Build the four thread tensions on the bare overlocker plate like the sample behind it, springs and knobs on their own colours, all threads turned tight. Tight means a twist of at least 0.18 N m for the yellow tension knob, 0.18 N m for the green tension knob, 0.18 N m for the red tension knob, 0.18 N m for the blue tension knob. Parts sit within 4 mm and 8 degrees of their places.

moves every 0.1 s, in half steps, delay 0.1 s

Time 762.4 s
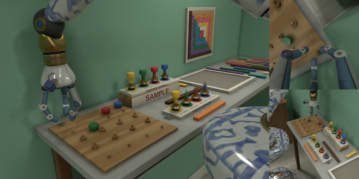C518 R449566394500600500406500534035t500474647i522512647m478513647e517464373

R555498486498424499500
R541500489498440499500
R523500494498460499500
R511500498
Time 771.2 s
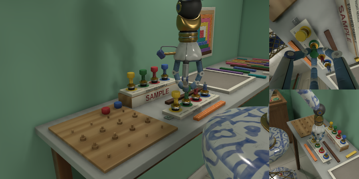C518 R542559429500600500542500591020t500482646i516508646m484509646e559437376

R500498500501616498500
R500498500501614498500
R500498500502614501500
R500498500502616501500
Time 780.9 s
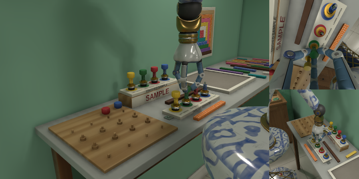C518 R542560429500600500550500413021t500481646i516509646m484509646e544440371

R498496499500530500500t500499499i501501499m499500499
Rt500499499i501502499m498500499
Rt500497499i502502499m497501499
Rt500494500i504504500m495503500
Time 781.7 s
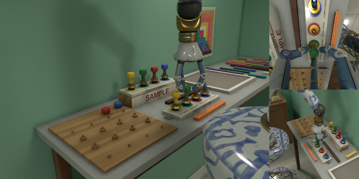C518 R542560429500600500524500403036t500473646i522513646m478513646e542441370

hold
hold
R500498500500468500500
R500496500500434500500
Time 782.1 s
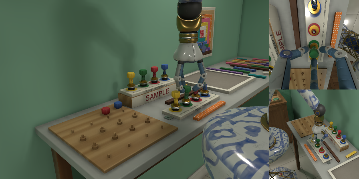C518 R542560429500600500525500403037t500473646i522513646m477513646e542441370

R500496500500408500500
R498496499500396500500
R500496500500390500500
R500498500500388500500
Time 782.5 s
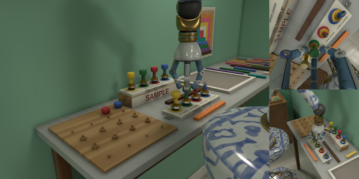C518 R542559429500600500580500440037t500473646i523513646m477513646e547439371

R501500498498388499500
R500500500497388501500
R500498500499388502500
R502498501499386502500
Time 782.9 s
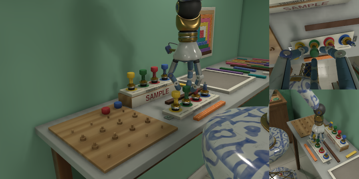C518 R542559429500600500599500517037t500473646i523513646m477513646e552438373

R500500500500386500500
R500500500500388500500
R500500500500388500500
R502500501498388499500
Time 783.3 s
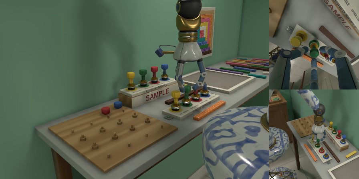C518 R542559429500600500556499583037t500473646i523513646m477513646e557437375

R500500500497388501500
R500500500497388501500
R500498500499388502500
R500498500500388500500
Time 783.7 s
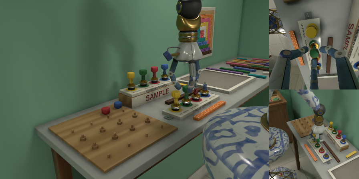C518 R542559429500600500479500598037t500473646i523513646m477513646e562437377

R500500500500388500500
R500500500500388500500
R500500500498386499500
R500500500498386499500
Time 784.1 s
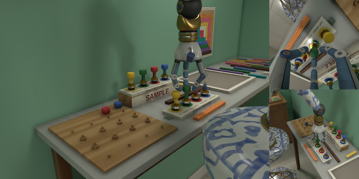C518 R542559429500600501415500552037t500473646i523513646m477513646e566437379

R500500500499388502500
R502500501499388502500
R503500499500388500500
R500500500500388500500
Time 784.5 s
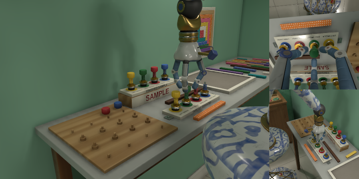C518 R542559429500600500403500474037t500473646i523513646m477513646e570437381

R498500499498388499500
R500500500498388499500
R500500500500388500500
R500500500499388502500
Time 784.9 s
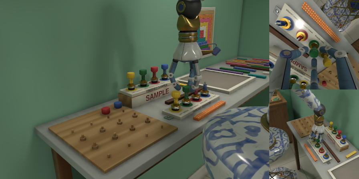C518 R542559429500600500452500412037t500473646i523513646m477513646e575438383

R500502500499386502500
R500504500500388500500t500502500i498499500m502499500
R500504500500402500500t500508500i493496500m507496500
R500504500500420500500t500512500i490494500m510494500e531512518
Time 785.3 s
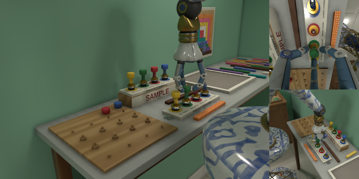C518 R542559429500600500529500404035t500474646i522513646m478513646e580439386

R502502501500452500500t500504500i498499500m503498500
R502500501500482500500t500506497i492495495m508496496
Rt500513493i482489489m518490489
Rt500514493i481489489m519490489
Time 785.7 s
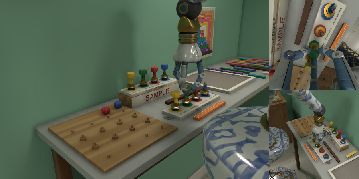C518 R542560429500600500556500417022t500481646i516510646m483509646e584441388

R501498498500506500500i483490490
R501498498500532500500t500513493i483490490m519490489
R500498500500562500500t500514493i482490490
R500498500500588500500t500515492i481490488m520489488
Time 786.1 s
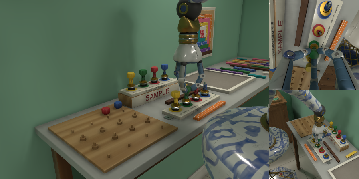C518 R542560429500600500543500410021t500482646i516509646m483509646e584440388

R500498500500604500500t500516492i479489487m522488487
R501496498500612500500t500518491i477487485m524487485
R499496497500614500500t500518490i476487485m524486484
R498496499501612498500
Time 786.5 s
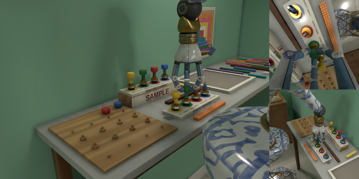C518 R542560429500600500470500404020t500482645i516508645m484510646e579439386

R500496500501612498500
R500496500500612500500
R500496500502614501500
R500496500502614501500
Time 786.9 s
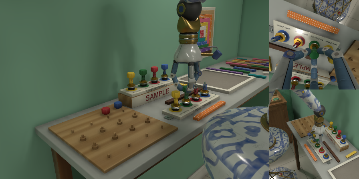C518 R542560429500600500411500455020t500482645i516509645m484510646e573438383

R498496499500612500500
R498496499500612500500
R500496500500612500500
R500496500500612500500
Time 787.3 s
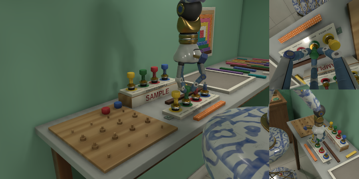C518 R542560429500600500406500534020t500482645i516509645m484509646e568437381

R500496500501612498500
R500496500503614499500
R500494500503614499500
R500494500502612501500
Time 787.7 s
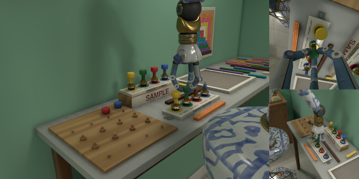C518 R542561429500600500460500592020t500482645i516509646m484510646e564437379

R500496500500612500500
R500496500500612500500
R500496500501612498500
R500494500503612499500
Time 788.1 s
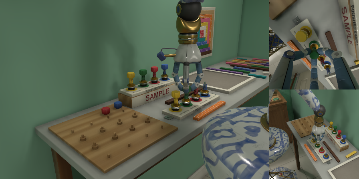C518 R542561429500600499538501592020t500482645i516509646m484510646e559437378

R500494500503614499500
R501494498502614501500
R501494498500612500500
R501494498500612500500
